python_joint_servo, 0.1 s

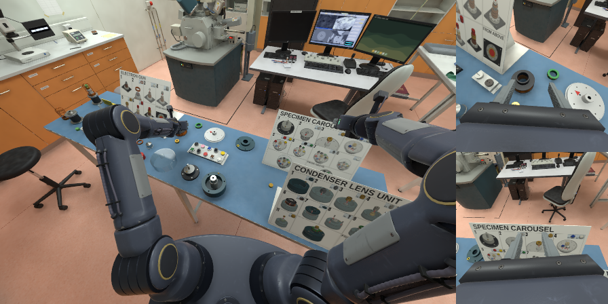R joints -51 18 -77 104 51 15 121, 564 -380 331, 81 -14 -57, -17 -99 0, 40. L joints 9 48 -7 81 -135 10 -58, 717 358 122, 78 17 -60, 21 -98 0, 70. Torso joints 567. Base. Camera 49 8 726, 63 7 -77, 11 -99 0
right.servo_j([-0.885, 0.312, -1.342, 1.810, 0.893, 0.258, 2.110])
right.gripper.move(0.040)
left.servo_j([0.164, 0.840, -0.116, 1.408, -2.359, 0.171, -1.006])
left.gripper.move(0.070)
torso.move(0.567)
base.move(0.000, 0.000, 0.000)

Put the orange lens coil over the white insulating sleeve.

right.servo_j([-0.886, 0.312, -1.343, 1.810, 0.892, 0.259, 2.111])
left.servo_j([0.155, 0.961, -0.227, 1.180, -2.282, 0.034, -1.028])
